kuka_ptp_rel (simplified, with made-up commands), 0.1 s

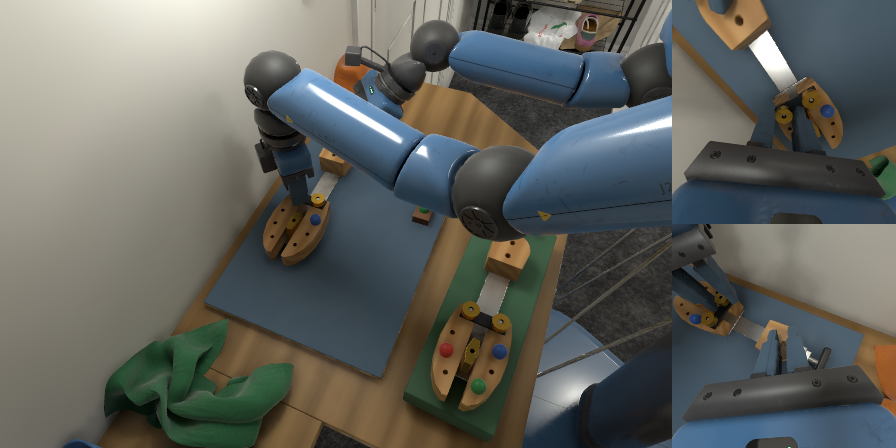R joints -10 5 95 20 -59 152, 594 -59 73, 59 40 -70, 56 -83 1, 13. L joints -15 35 62 0 -96 60, 617 72 66, 0 0 -100, -70 71 0, 26. Torso joints 803. Base. Camera 320 488 672, 28 -51 -82, -91 -40 -6

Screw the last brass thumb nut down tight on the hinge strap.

L: PTP_REL {A1 0.00, A2 0.06, A3 -0.05, A4 -0.08, A5 0.04, A6 11.65}
